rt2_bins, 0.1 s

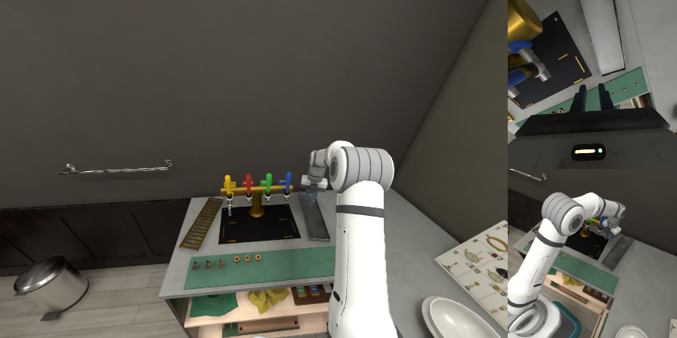R 672 -30 239, 0 0 -100, -17 -98 0, 22. Base. Camera 13 162 806, 84 11 -53, 13 -99 0

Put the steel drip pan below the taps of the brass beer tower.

0 131 124 107 128 128 139 203 128 128 128
